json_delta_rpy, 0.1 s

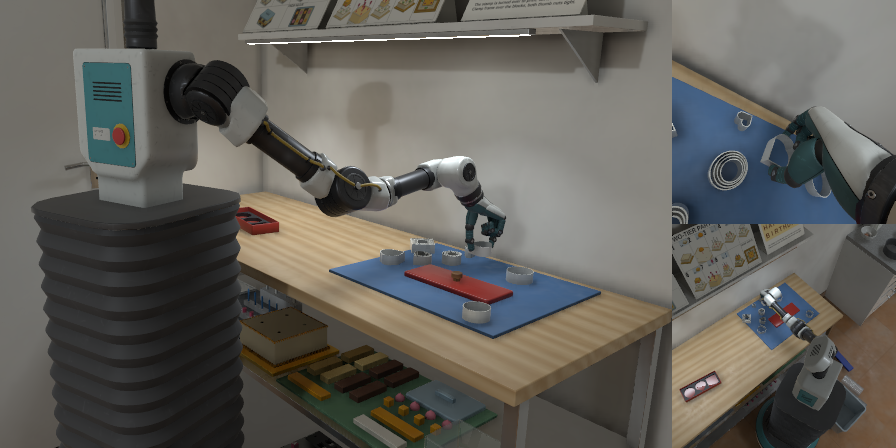R 586 -544 65, 0 -1 -100, 87 -49 1, 31, tips 15 14 124, 14 77 125, 7 44 69, -10 40 61, -21 40 56. Base. Camera -915 -1019 500, 83 50 -25, 52 -85 1

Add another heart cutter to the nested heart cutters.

{"arm": {"position": {"x": -8.6, "y": 17.6, "z": 2.9}, "rotation": {"roll": 0.1, "pitch": -0.2, "yaw": 6.0}, "grip": 0.17}}
